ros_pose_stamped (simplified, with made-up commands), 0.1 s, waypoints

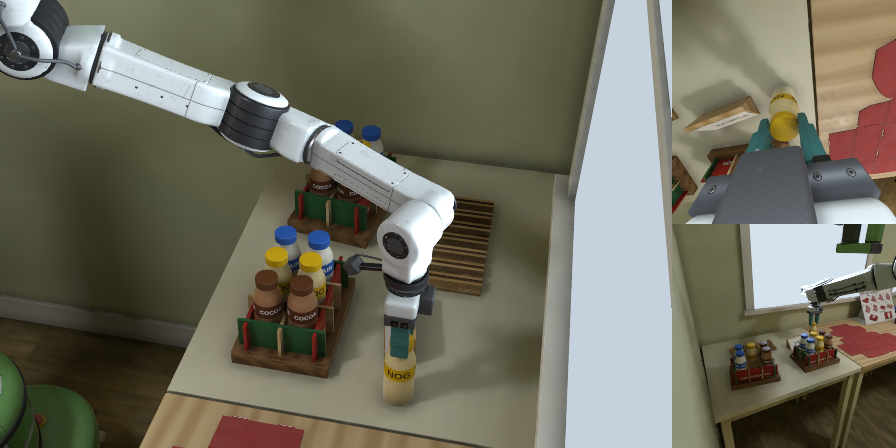R 917 -242 939, 0 0 -100, -22 -98 0, 39. Base. Camera 820 -1297 2029, -1 78 -63, 100 1 0
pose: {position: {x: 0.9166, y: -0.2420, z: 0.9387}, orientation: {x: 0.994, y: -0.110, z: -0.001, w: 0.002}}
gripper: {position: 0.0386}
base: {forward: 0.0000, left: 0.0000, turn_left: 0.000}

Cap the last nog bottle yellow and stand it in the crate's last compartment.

pose: {position: {x: 0.9166, y: -0.2420, z: 0.9587}, orientation: {x: 0.994, y: -0.106, z: 0.000, w: 0.001}}
gripper: {position: 0.0000}
base: {forward: -0.0007, left: -0.0003, turn_left: 0.000}
